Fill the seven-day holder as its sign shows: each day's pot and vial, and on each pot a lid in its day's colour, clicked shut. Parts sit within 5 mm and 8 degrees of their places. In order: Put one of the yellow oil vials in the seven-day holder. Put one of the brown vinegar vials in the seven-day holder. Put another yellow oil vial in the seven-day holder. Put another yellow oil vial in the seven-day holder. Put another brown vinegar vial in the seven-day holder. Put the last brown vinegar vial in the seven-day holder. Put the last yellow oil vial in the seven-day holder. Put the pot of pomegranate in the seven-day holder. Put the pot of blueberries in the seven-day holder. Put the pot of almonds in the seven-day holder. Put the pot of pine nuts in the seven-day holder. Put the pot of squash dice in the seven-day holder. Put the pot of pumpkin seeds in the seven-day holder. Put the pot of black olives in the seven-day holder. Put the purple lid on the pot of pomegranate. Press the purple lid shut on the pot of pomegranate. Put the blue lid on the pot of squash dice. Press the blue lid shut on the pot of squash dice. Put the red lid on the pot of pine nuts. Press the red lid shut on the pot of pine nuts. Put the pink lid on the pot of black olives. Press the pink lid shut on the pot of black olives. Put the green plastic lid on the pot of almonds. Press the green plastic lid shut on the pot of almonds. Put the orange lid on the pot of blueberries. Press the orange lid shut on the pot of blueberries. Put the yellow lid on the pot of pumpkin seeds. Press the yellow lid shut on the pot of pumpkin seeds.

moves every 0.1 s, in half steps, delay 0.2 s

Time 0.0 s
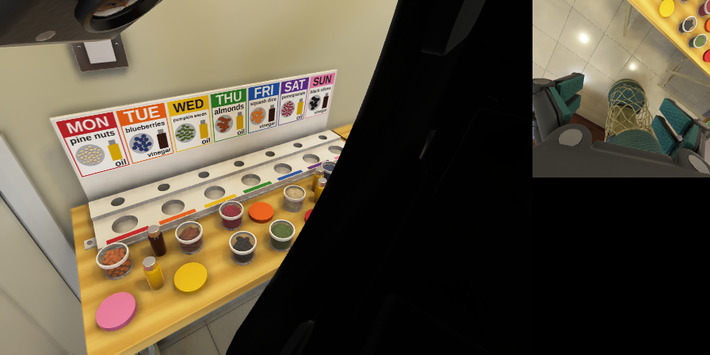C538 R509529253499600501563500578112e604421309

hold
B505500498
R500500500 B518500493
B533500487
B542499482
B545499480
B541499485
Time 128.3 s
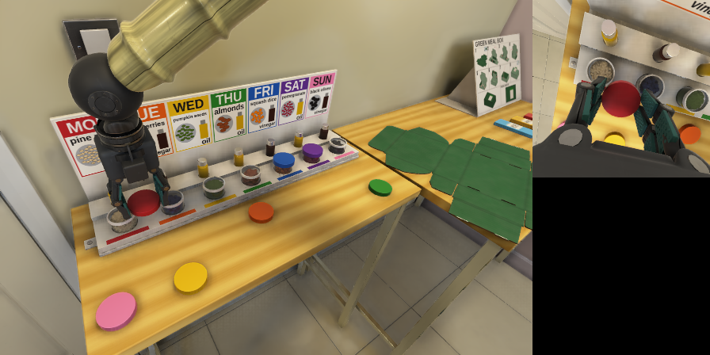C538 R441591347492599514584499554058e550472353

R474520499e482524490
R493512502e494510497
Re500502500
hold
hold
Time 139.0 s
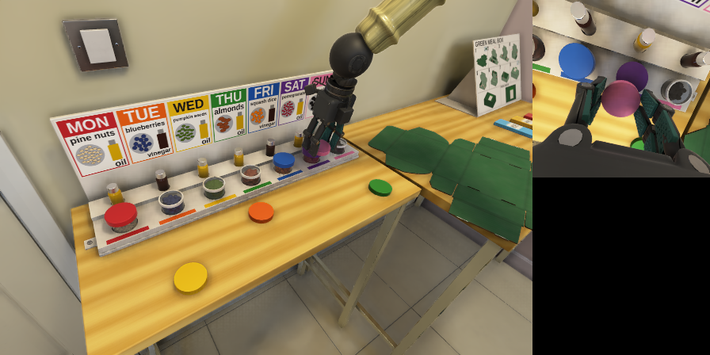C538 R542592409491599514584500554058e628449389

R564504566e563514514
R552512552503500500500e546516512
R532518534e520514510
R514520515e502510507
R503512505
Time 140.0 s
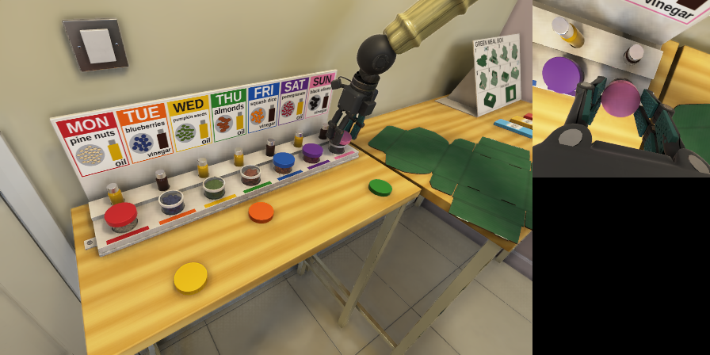C538 R560595428490598516584499554058e649455395

R499516499
R499512501
R497508503
R496504504499500499500
R495502506493500496500
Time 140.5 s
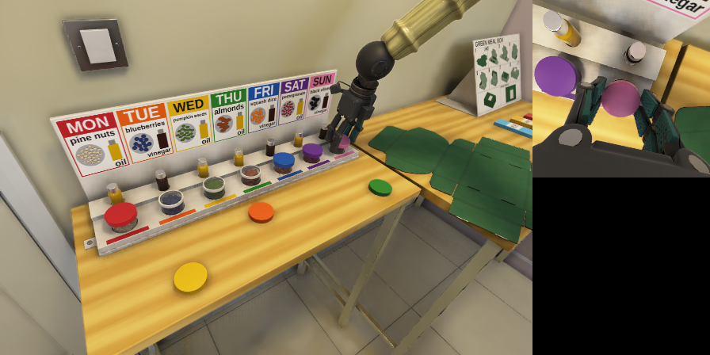C538 R560599429490598517584500554058e646455395

R495502506488500492500
R497502506482500490500
R497504503481500488500
R497504500485500492500
R499502499491500495510
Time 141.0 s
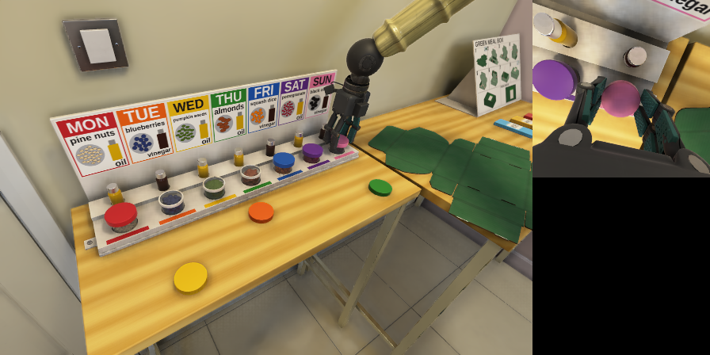C538 R559600430498600504584500554058e647463401

hold
R500500497
hold
hold
hold
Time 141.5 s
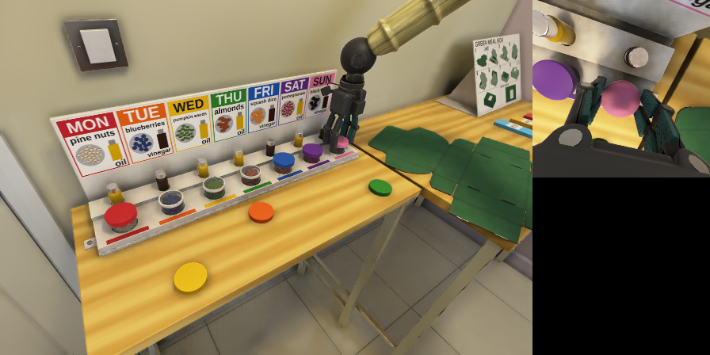C538 R559600430500600500584500554058e647465402

hold
hold
R500486500e511498499
R500476500e515494498
R500480497
R500490497
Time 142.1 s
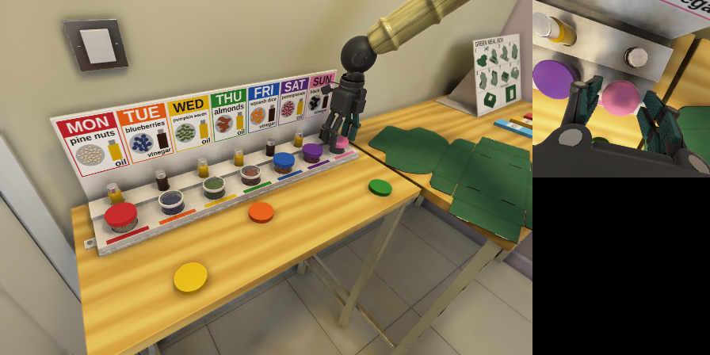C538 R559598430500600500584500554068e647465402

R499496499
hold
R500500500500500500460
R499500499500500500460
R499498499500500500460
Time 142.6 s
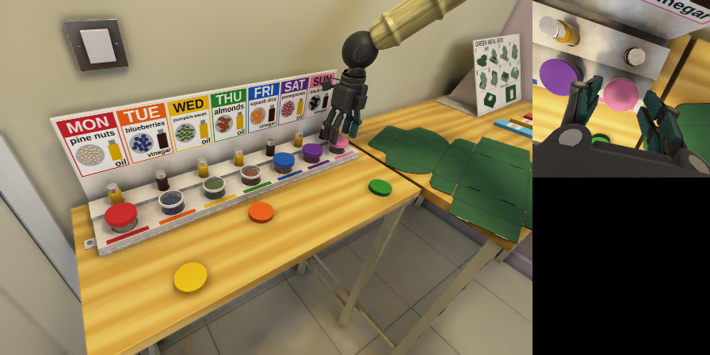C538 R559597430500600500584500554064e649464401

R499498499500500500479
hold
hold
hold
R501506499
R501514499
